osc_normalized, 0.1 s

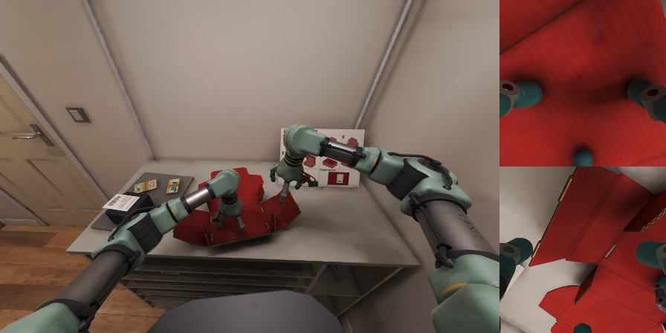R 556 -182 172, 17 2 -99, -13 99 0, 95, tips 0 -55 154, 48 28 147, -48 28 147. L 525 30 16, 0 0 -100, -13 99 0, 77, tips 0 49 146, 39 -23 145, -40 -23 145. Base. Camera 109 -9 634, 79 -7 -61, -9 -100 0

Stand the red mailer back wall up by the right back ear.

[0.000, 0.000, 0.000, 0.000, 0.000, 0.000, -1.00, 0.000, 0.000, 0.000, 0.000, 0.000, 0.000, 0.000, 0.000, 0.000, 0.000, 0.000, 0.000, 0.000, 0.000, 0.000, -0.21, 0.000, 0.000, 0.000, 0.000, 0.000, 0.000, 0.000, 0.000, 0.000, 0.000, 0.000, 0.000]
